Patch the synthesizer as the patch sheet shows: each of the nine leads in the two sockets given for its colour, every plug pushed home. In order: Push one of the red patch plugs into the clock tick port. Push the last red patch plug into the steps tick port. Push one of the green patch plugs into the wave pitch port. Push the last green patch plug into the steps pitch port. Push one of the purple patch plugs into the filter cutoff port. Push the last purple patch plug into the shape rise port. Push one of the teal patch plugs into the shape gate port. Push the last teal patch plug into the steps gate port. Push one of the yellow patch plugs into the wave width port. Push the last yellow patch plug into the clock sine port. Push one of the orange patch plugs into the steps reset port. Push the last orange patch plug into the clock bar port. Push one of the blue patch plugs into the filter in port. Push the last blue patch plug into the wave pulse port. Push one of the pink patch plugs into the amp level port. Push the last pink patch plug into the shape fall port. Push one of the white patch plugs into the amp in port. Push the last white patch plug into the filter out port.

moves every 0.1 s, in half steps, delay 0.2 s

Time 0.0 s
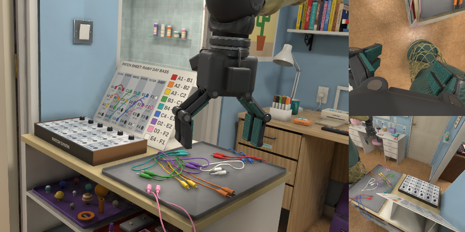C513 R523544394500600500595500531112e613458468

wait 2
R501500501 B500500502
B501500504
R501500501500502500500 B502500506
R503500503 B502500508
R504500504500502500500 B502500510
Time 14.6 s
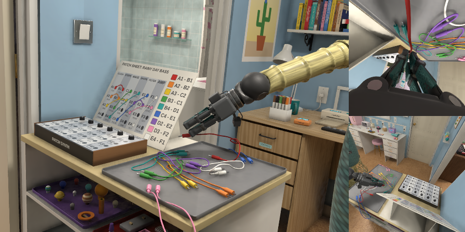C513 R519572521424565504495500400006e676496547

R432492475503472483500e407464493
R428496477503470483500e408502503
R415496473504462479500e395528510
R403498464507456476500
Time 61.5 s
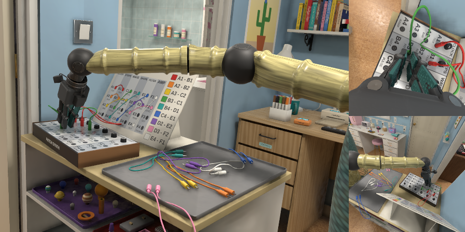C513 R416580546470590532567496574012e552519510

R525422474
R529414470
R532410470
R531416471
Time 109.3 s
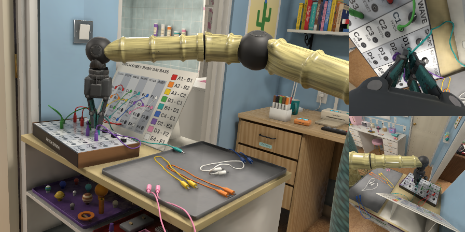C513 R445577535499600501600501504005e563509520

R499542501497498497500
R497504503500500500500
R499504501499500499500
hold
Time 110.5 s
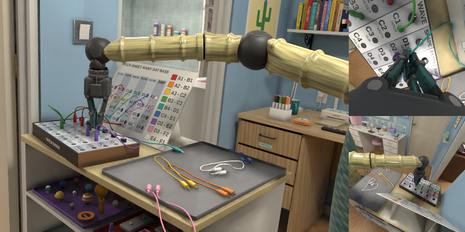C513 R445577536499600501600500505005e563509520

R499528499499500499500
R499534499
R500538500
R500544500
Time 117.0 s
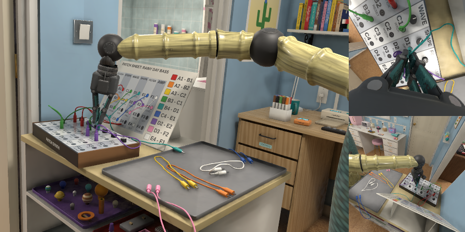C513 R446573536485599500599515505005e574506527

R497502500
R500508500
R501512501
R501514501
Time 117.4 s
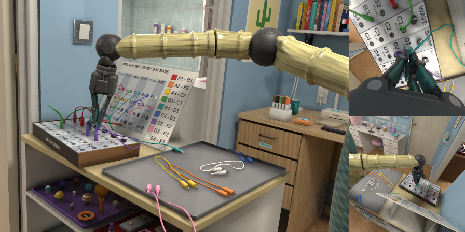C513 R445573536487599501599513505005e572506526

R500520500
R500500500
hold
R499502501
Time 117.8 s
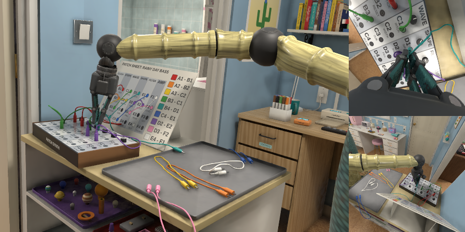C513 R446573535486599502599514505005e573506527

hold
hold
hold
R500498500
R500494500
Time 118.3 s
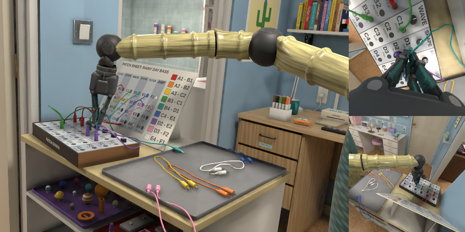C513 R446573536487599501599513505005e572506526

R500490500
R500488500
hold
hold
hold
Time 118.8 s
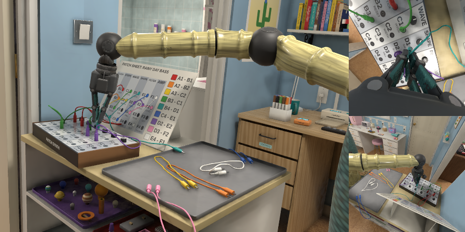C513 R446572536487599501599513505005e573505526

R494502494499500499500
R491506489497500497500
R496508487497500497500
R504504490
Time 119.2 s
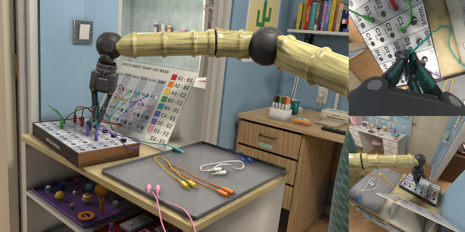C513 R445572535487599501599513505005e572506526

R513500496
R517500500
R514500508497500500500
R510500515
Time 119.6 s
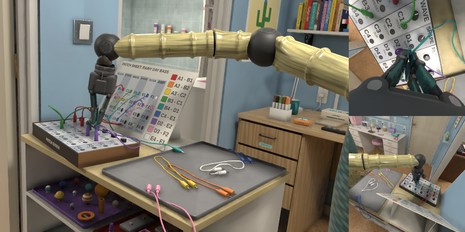C513 R446573533488599500599512505005e572506526

R500500517
R493498516
R485500510
R482500502
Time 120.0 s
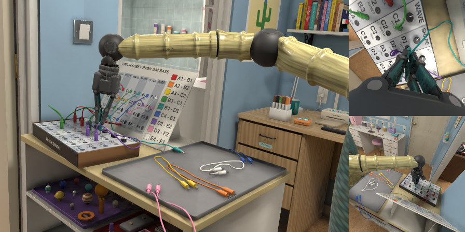C513 R448573536488599498599512505005e574507528

R482500493
R487500487
R496500484
R503498486
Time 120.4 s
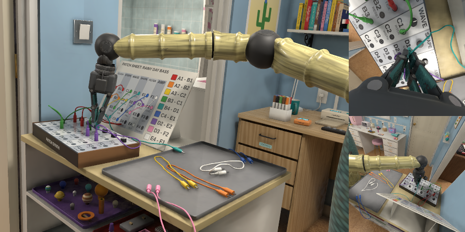C513 R444573537488599498599512505005e570508525

R510498496
R513498504
R510498504
hold
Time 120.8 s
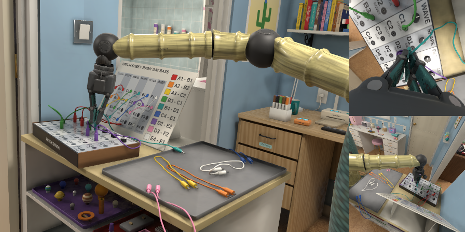C513 R444573535488599499599512505005e571507525

R500498500
hold
hold
R500500503
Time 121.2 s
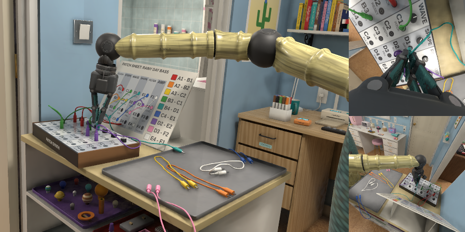C513 R446573535488599498599512505005e572507526

R500500503501500499500
R499504501
R499508499
R500512500
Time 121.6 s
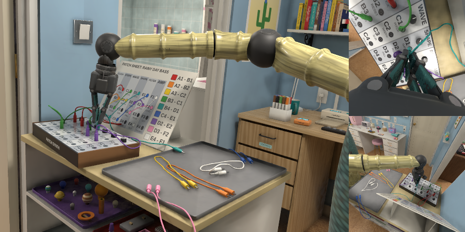C513 R446573536489599499599511505005e571507526

R500516500
R500500500500500500500
hold
hold
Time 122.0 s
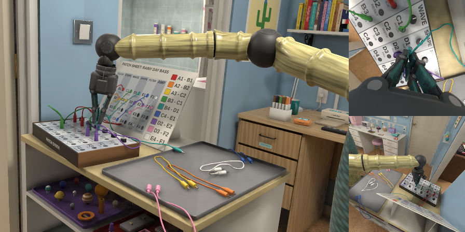C513 R446573536488599500599512505005e571507526

hold
hold
hold
R500494500499500499500
R500488500
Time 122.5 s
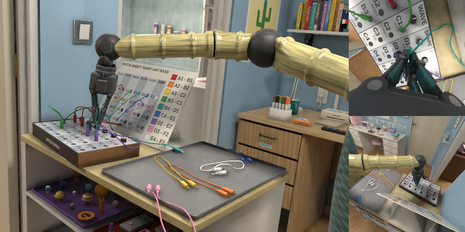C513 R445573536488599500599512505005e571507526

R499488499
R500494497
hold
hold
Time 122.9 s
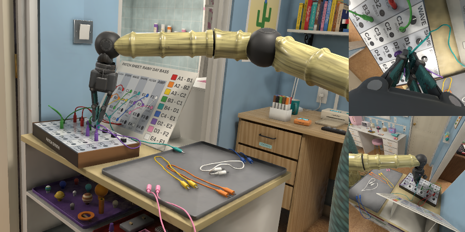C513 R445571536489599499599511505005e571506525

R500488500
R500476500
R499460499500506497500
R496452499499514493500
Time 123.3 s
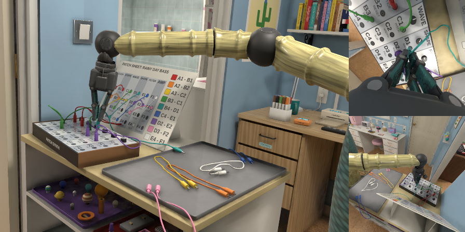C513 R445570536489599499599511505005e571506525

R490450499497524489500
R486452497494532486500
R484464499496528487500
R490480499497520492500
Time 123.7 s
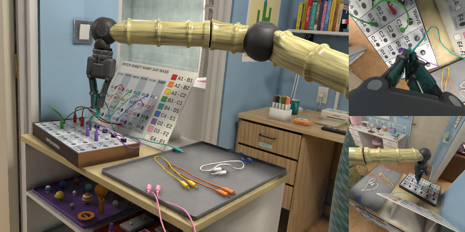C513 R444560536494600498599505491005e567502521

R494494500
hold
hold
R501498499
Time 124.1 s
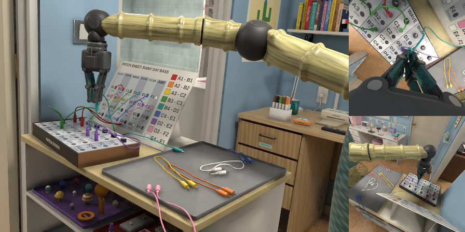C513 R442556536499600496598500479005e560502515

R503500500500496500500
R506512500503476500500
R508528497503458500500
R507544499503464500500
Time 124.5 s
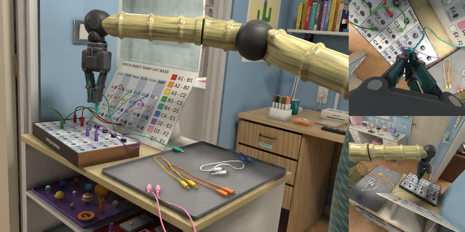C513 R442556536499600496598500482005e561502515

R503552500500480500500
R501554499500492500500
R500548500
R500526500
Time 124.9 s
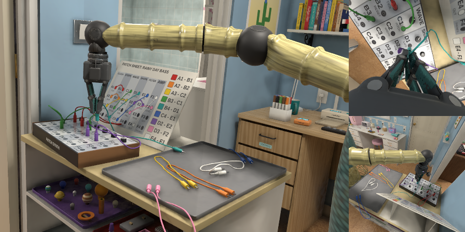C513 R444566535500600497600500504005e562505517

hold
hold
hold
hold
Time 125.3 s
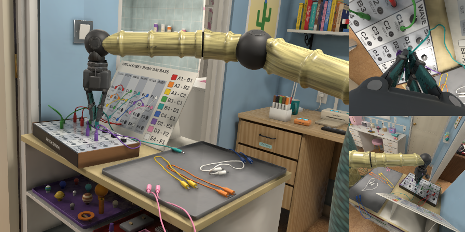C513 R444571536500600498600500505005e562508519

hold
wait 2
R500506494499500510500
R501510490496500518500
R508506491496500516500
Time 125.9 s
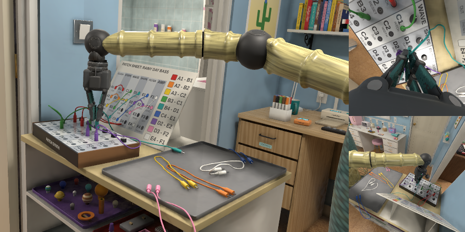C513 R444571536500600498600500504005e562508519

R515502493
R517500497
R516500504
R513500513
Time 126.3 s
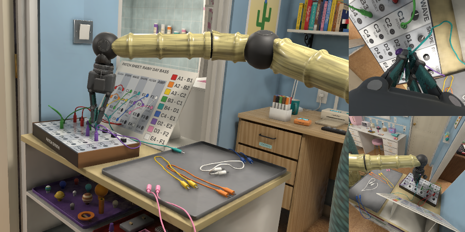C513 R445572534491599496599510504005e570508525

R506500517
R497500517
R489500514
R485500507
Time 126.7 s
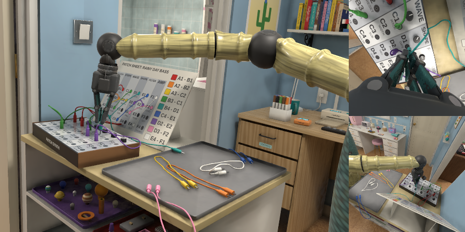C513 R448572536491599496599510504005e572508527

R483500500
R484498490
R487498485
R497498486
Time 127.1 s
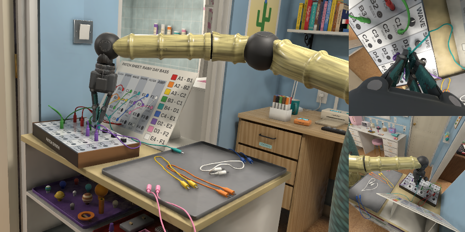C513 R445573538491599496599509504005e569509525

R506498489
R511498497
R513498504
R509498506
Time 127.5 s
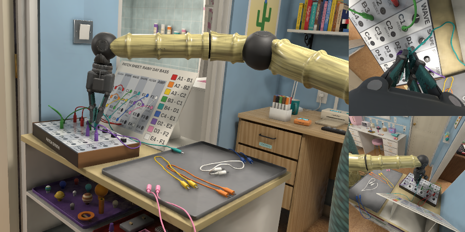C513 R444572535491599496599509504005e568509524

hold
hold
hold
hold
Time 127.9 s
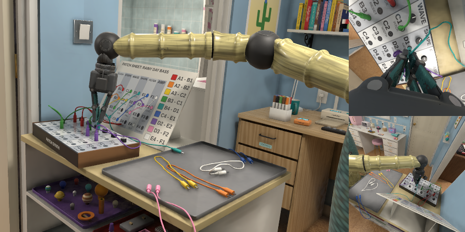C513 R446572536491599496599510504005e570508525

hold
R499500496500500497500
R499500493
R499504496
R500508500501500499500
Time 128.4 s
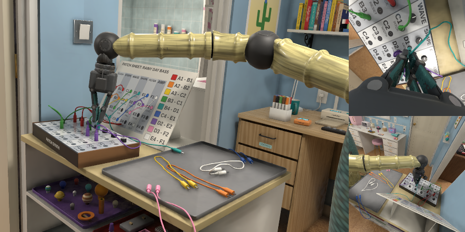C513 R446572536491600496600509504005e570508525

R500512500
R499512499
R501512499
R500516500
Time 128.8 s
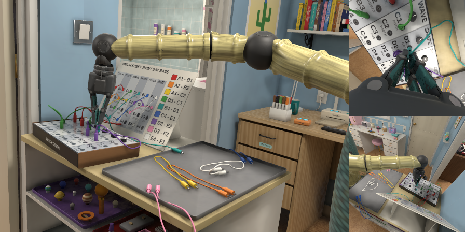C513 R445574535493600496600508504005e569509524

R500518500
R500500500500500500500
hold
hold
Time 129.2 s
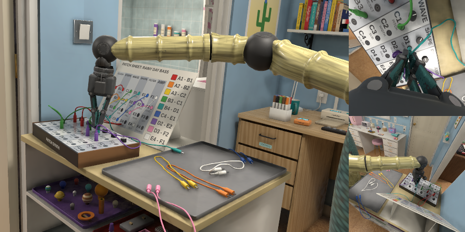C513 R445575535492600497600508504005e569510524

hold
hold
hold
R499500499500500500510
R497500500500500500506
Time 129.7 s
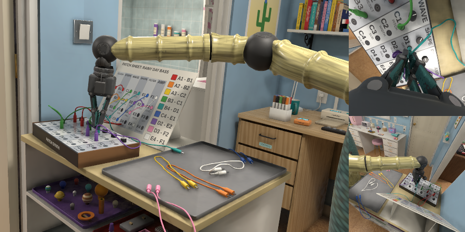C513 R445575535493600497600508505005e569509525

R496502501501500496500
R496502501504500490500
R497504500506500489500
R497506500506500491500
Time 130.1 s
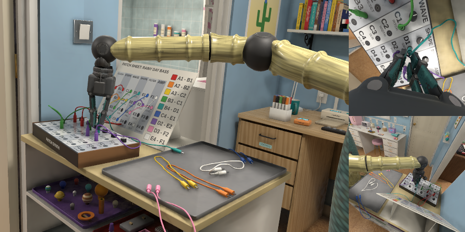C513 R445575535494600497600506505012e568510524

hold
hold
hold
R500498497500500500488
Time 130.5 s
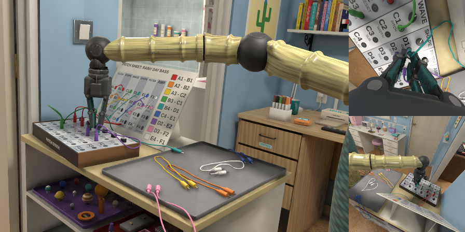C513 R445576536500600500600500505012e563510520

hold
hold
hold
hold
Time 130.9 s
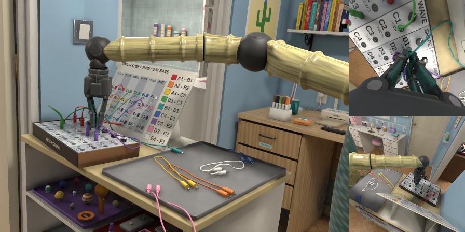C513 R445576536500600500600500504006e563510520

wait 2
R500502500
R500506500
R500512500
R500516500
R500520500
R500524500
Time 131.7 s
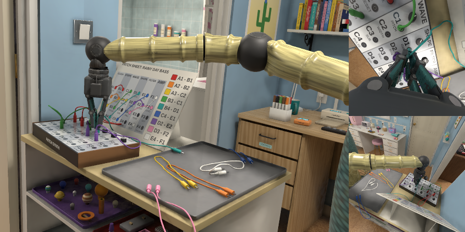C513 R445576535499600500600501504006e563510520

R500526500
R499528499
R499526499
R499530499
